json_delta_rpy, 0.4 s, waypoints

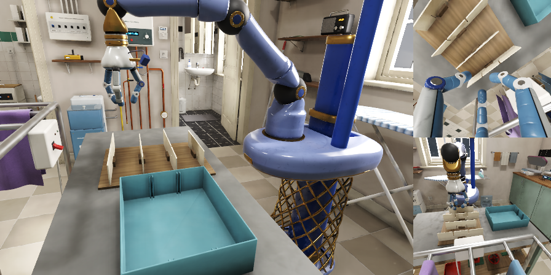R 636 -20 211, -1 1 -100, 95 31 -1, 36, tips 0 -31 146, 21 12 145, -21 12 145. Base. Camera 635 708 353, -32 -88 -34, -94 33 3

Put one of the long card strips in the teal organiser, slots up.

{"arm": {"position": {"x": 46.0, "y": 12.6, "z": -80.0}, "rotation": {"roll": -0.1, "pitch": -0.5, "yaw": -19.4}, "grip": 0.30, "thumb": {"thumb_x": 0.0, "thumb_y": 1.6, "thumb_z": 0.7}, "index": {"index_x": 4.3, "index_y": 2.8, "index_z": 1.2}, "middle": {"middle_x": -4.3, "middle_y": 2.8, "middle_z": 1.2}}, "base": {"forward": 0.0, "left": 0.1, "turn_left": 0.0}}
